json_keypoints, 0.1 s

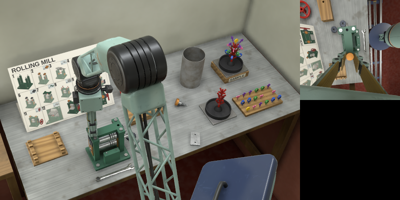R 33 -599 196, 0 0 -100, 28 96 0, 32. Base. Camera 411 469 1611, -34 -58 -74, -88 47 4
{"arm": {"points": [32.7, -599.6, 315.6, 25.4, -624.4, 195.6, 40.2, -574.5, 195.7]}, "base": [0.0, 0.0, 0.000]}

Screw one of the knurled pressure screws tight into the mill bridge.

{"arm": {"points": [32.7, -599.7, 316.7, 19.7, -617.0, 196.7, 45.9, -582.2, 196.8]}, "base": [0.1, -0.1, 0.000]}
